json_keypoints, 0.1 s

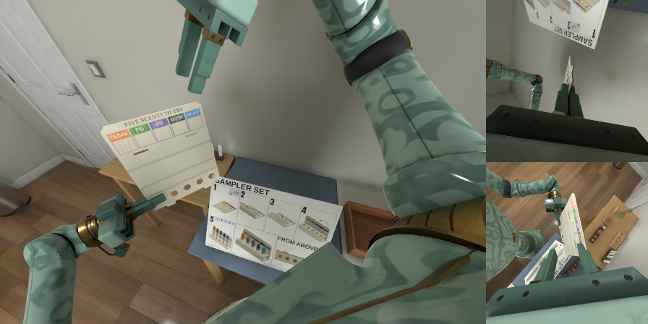R 389 -94 613, 17 44 -88, 97 9 24, 40. L 407 41 344, 10 -99 6, 99 9 -14, 1. Base. Head -28 45. Camera 108 -38 698, 62 -33 -71, -47 -88 0
{"right": {"points": [368.1, -146.6, 718.7, 360.0, -96.9, 605.7, 417.9, -91.5, 619.8]}, "left": {"points": [395.3, 159.9, 336.7, 417.7, 41.7, 342.9, 396.7, 39.8, 345.9]}, "base": [0.0, 0.0, 0.000], "head": [-0.488, 0.785]}

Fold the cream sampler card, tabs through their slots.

{"right": {"points": [403.5, -141.2, 721.0, 381.4, -93.0, 609.3, 440.5, -87.4, 615.9]}, "left": {"points": [395.5, 160.1, 337.1, 417.3, 41.8, 343.4, 397.5, 40.0, 346.2]}, "base": [0.2, 0.0, 0.000], "head": [-0.487, 0.785]}
